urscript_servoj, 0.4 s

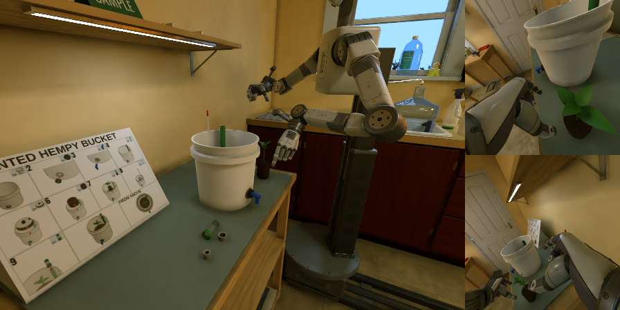R joints 46 45 -69 125 38 -23 85, 426 52 342, -18 87 -46, 94 30 18, 55, tips 15 -1 125, 15 94 125, 6 44 74, -10 40 66, -21 39 59. L joints -14 47 -34 132 -15 -100 129, 341 317 116, 33 -3 -95, -23 -97 -5, 54, tips 15 1 124, 15 -94 125, 6 -44 74, -10 -41 66, -22 -39 59. Torso joints 865. Base. Camera 419 1206 456, 11 -93 -34, -99 -11 1
servoj([0.7967, 0.7853, -1.2031, 2.1873, 0.6628, -0.4096, 1.4815]) # right
rq_move(109) # right
set_thumb([0.015, -0.001, 0.125]) # right
set_index([0.015, 0.094, 0.125]) # right
set_middle([0.006, 0.044, 0.074]) # right
set_ring([-0.010, 0.040, 0.066]) # right
set_little([-0.021, 0.039, 0.059]) # right
servoj([-0.2379, 0.8208, -0.5938, 2.3006, -0.2653, -1.7539, 2.2565]) # left
rq_move(110) # left
set_thumb([0.015, 0.001, 0.124]) # left
set_index([0.015, -0.094, 0.125]) # left
set_middle([0.006, -0.044, 0.074]) # left
set_ring([-0.010, -0.041, 0.066]) # left
set_little([-0.022, -0.039, 0.059]) # left
set_torso([0.865])
set_base([0.000, 0.000, 0.0000])

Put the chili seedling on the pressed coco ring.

servoj([0.7960, 0.7841, -1.2032, 2.1863, 0.6620, -0.4098, 1.4814]) # right
set_index([0.015, 0.093, 0.125]) # right
servoj([-0.2100, 0.6579, -0.6055, 2.2897, -0.3530, -1.7660, 2.3659]) # left
rq_move(112) # left
set_little([-0.021, -0.039, 0.059]) # left
set_base([0.000, 0.000, 0.0003])
